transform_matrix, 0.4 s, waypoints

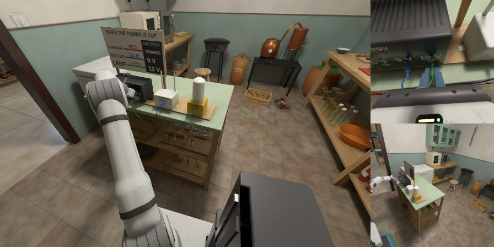R 475 -650 883, -8 -63 -77, -99 14 -1, 12. Base. Head -75 40. Camera -54 68 1369, 20 -74 -64, -97 -26 0
matrix: -0.114 -0.990 -0.079 0.475 -0.766 0.138 -0.627 -0.650 0.632 -0.011 -0.775 0.883; gripper: 0.012
base: 0.000 0.000 0.000
head: -1.308 0.700

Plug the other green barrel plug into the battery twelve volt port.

matrix: -0.114 -0.990 -0.078 0.473 -0.766 0.138 -0.628 -0.663 0.633 -0.012 -0.774 0.881; gripper: 0.000
head: -1.305 0.699
